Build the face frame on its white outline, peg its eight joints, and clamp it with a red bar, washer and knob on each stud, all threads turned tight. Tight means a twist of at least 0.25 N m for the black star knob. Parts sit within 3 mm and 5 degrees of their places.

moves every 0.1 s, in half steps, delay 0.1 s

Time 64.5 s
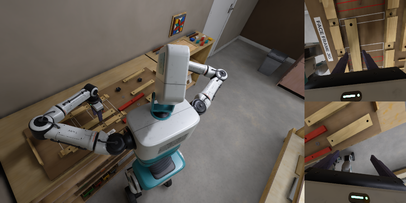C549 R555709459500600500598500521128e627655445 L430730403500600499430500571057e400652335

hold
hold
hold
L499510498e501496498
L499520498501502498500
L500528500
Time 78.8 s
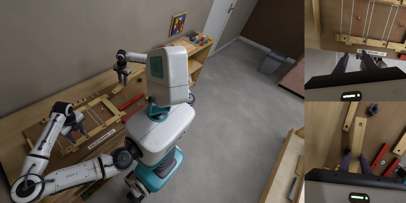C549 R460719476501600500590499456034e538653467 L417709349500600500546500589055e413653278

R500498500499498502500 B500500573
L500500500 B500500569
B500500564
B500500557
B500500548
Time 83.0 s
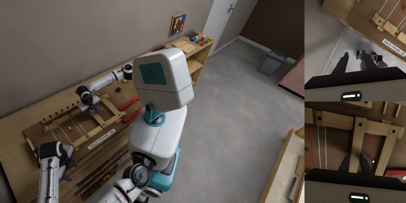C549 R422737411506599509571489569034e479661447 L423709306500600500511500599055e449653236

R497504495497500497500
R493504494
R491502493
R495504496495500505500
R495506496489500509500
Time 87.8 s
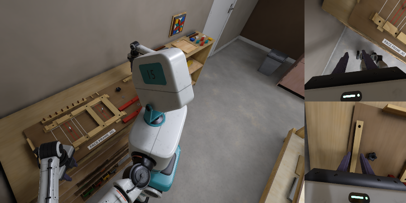C549 R483730529500600499574500433038e542662482 L423709306500600500511500599055e449653236

R498502499
hold
hold
hold
R502508501
R502520499
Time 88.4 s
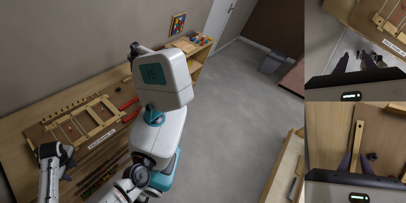C549 R483731529500600500574500433038e542662482 L423709306500600500511500599055e449653236

R501530498
R500532500
R500528500
R500522500
R500512500500502500500
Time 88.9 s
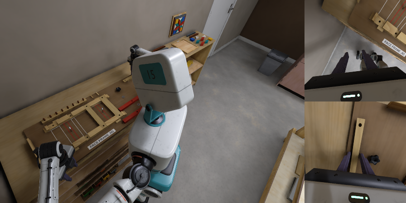C549 R483739529500600500574500433038e542665483 L423709306500600500511500599055e449653236

hold
hold
R500500500500500500462
hold
hold
hold
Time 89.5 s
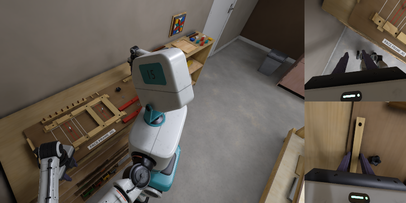C549 R483740529500600500574500432031e542665483 L423709306500600500511500599055e449653236

hold
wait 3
R498490499
R498476499
R499456498500498500500
R498440493
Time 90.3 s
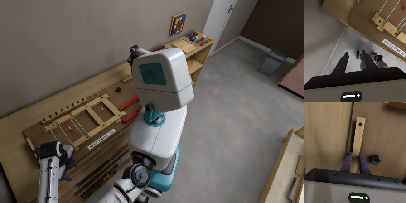C549 R483736529500600500574500432025e542664483 L423709306500600500511500599055e449653236

R487438478500492500500
R473446455500486500500e500482500
R457466430501478498500e496484499
R445482408500472500500e492488500
R438494396498468499500
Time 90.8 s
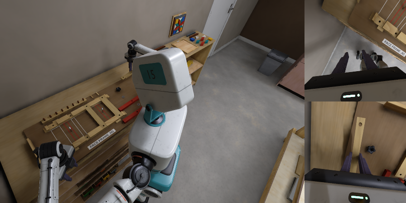C549 R476723517500600501582500443025e542659482 L423709306500600500511500599055e449653236

R435498391498466499500
R433502388498466499500
R433500388498466501500
R433500388498466501500
R433500388500466500500e437486487
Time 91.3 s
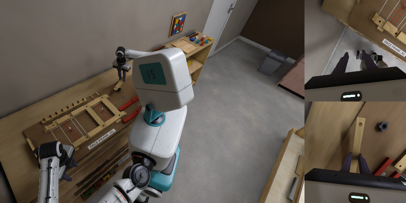C549 R459722489500600500595500470025e534658482 L423709306500600500511500599055e449653236

R433500388500466500500e433482481
R433498388498466499500
R433500388498466501500
R433500390499466502500
R433500390499464502500
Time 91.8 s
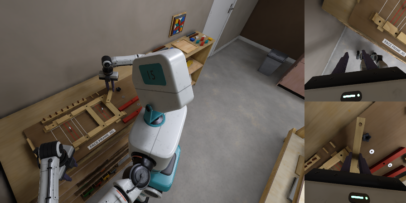C549 R439722455500600500600500506025e509655473 L423709306500600500511500599055e449653236

R433500388500464500500
R433500388500466500500
R433500388498466501500e418494430
R433498390498466501500
R433498390499466502500
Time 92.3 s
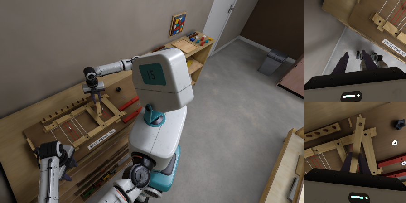C549 R421722424501600500592499539025e485654455 L423709306500600500511500599055e449653236

R433500388499466502500
R435502391499466502500
R441512405501470502500
R451522422501476502500
R467534447499484502500
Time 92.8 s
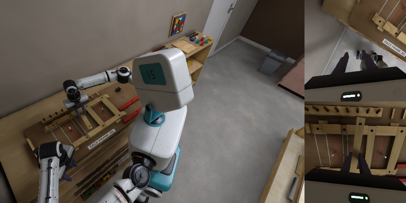C549 R405723397501600500577499563025e471657431 L423709306500600500511500599055e449653236

R479540469499490502500
R491536489
R496524499
R499512502
hold
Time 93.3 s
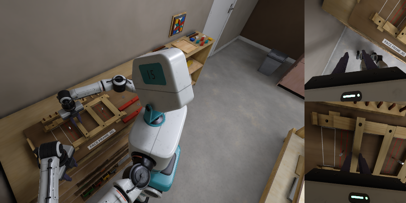C549 R400732389500600500572500570025e468662420 L423709306500600500511500599055e449653236

hold
hold
hold
R496500493
R494500486
R497508489499500498500
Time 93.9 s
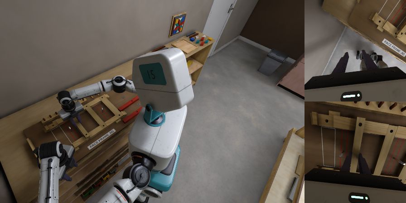C549 R399733388500600500572500570025e468663419 L423709306500600500511500599055e449653236

R499514498495500496500
R495510505491500502500
R492504506492500508500
R495506505491500516500
R499510502490500520500
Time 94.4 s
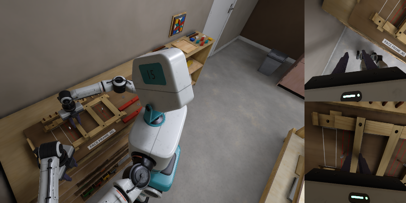C549 R398735387497600494571506570025e468664420 L423709306500600500511500599055e449653236

R501508502494502515500
R500508500498502506500
R501504496
R505502497
R506502500
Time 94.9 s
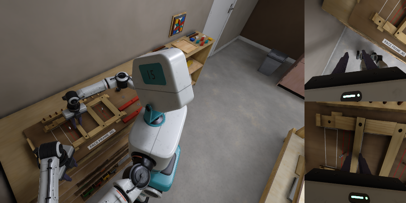C549 R398737387489599491571515569025e471665431 L423709306500600500511500599055e449653236

R503504503499500498500
R505504505
R506502508
R506504508506500493500
R504508507512500487500
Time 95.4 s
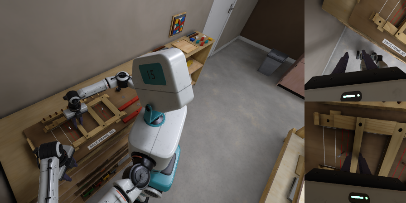C549 R399738388491599491571513569025e471665431 L423709306500600500511500599055e449653236

R503510505515500483500
R501510504514500487500
R499508502508500494500
hold
R500502500
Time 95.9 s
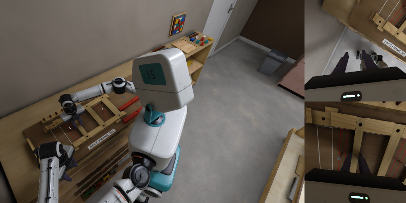C549 R399740388500600500571500570025e468666420 L423709306500600500511500599055e449653236

hold
hold
R500502500500500500510
hold
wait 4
R500494500
